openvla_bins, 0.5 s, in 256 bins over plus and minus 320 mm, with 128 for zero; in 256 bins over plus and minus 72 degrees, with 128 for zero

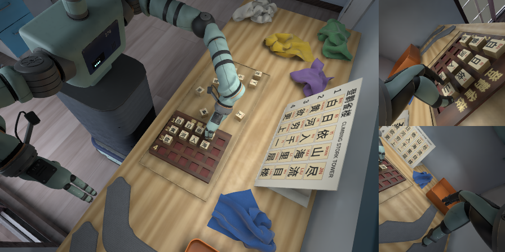R -261 133 496, 1 49 87, 87 42 -24, 81, tips 13 -10 103, 18 89 104, 3 90 105. L 83 27 855, 0 48 88, 48 -77 42, 21, tips 12 -16 104, 12 -62 105, 5 -38 58. Base. Camera 1580, -1 -48 -87

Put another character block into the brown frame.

128 128 128 128 128 128 255 128 128 128 128 128 128 128 128 128 144 98 138 128 127 125 67 128 128 128 128 128 128 128 129 129 128 128 128
